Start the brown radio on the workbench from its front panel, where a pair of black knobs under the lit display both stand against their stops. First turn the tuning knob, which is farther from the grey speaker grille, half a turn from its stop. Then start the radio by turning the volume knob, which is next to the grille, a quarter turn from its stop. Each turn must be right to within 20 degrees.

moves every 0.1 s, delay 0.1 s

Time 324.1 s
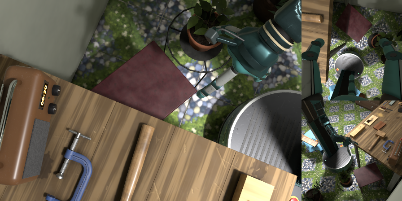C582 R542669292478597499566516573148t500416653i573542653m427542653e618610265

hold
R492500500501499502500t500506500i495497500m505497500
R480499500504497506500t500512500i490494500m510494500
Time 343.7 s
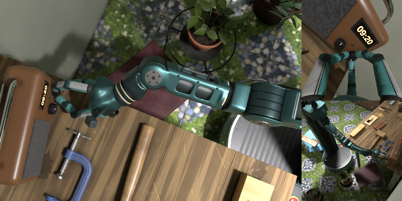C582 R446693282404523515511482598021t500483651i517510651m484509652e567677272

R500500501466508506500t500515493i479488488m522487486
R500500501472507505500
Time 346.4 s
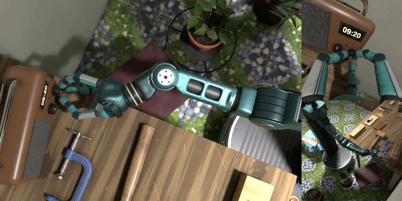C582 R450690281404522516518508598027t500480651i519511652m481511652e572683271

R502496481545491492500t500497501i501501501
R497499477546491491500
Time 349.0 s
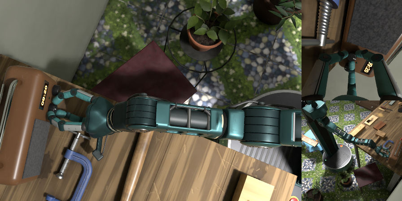C582 R444693271404523519484406529023t500481652i517510652m483510652e561672260

R500500500488504503500t500511495i484491491m515492492
R500500500479506505500t500512494i483490490m516491491
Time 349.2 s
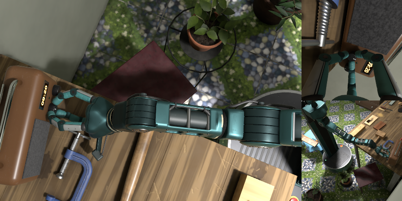C582 R444693271405523520484406531021t500482651i516509652m483510652e561672260

R501500500471507507500t500514493i481489488m518489489
R501500501467508507500t500516492i478487487m521488487
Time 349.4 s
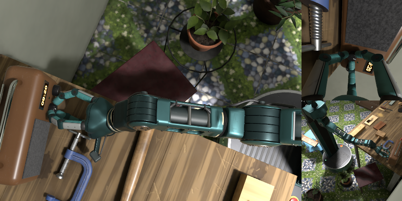C582 R444693271405522520489411544021t500482651i516509652m483510652e562673260

R501500501465508507500t500514493i480488488m520489488
R501500501465508508500t500516492i477486485m523487485
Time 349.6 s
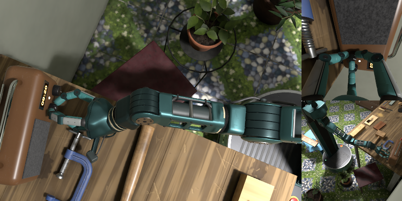C582 R444693271405522520496423564021t500482651i516509651m483510651e563675262

R500500501465508508500t500518490i474485482m525486483
R500500501465508508500i474485483m524486484
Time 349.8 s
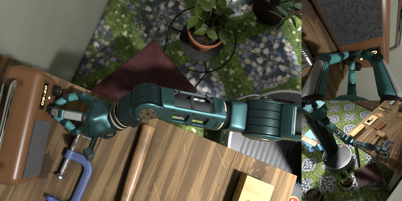C582 R444693271405523520505446584019t500483651i516509652m485509651e565677264

R499500501466508508500t500517491m519489488
R497501501466508508500m521488486
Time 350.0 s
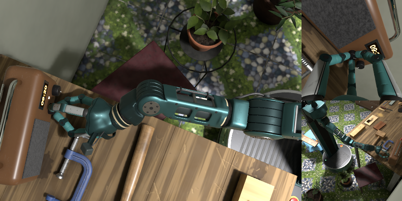C582 R444693271405523520510463592014t500488648i515509651m487508650e566678265

R497501501466509508500
R497501501469508507500
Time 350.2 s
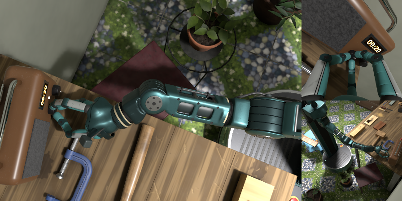C582 R444693271405523519518493598014t500488648i515509651m487508650e568680265

R497501501475507505500
R497501501484505503500t500509496i478487486m519489487
